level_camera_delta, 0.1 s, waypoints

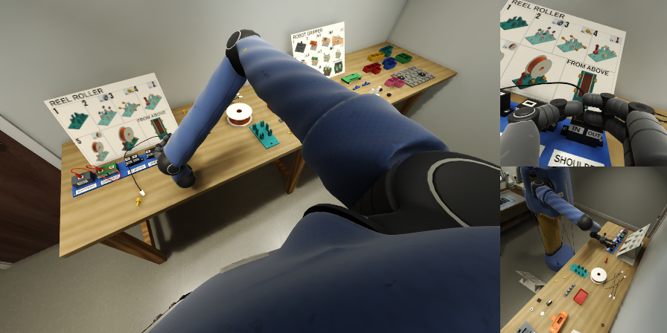R -392 641 597, -54 8 84, 81 -22 55, 0, tips 0 -13 159, 15 7 159, -15 11 161. Base. Camera 1559, 0 82 57, 100 0 0

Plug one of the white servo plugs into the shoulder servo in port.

R502505501500501499501t500502498i500500500m500496498 B500499500
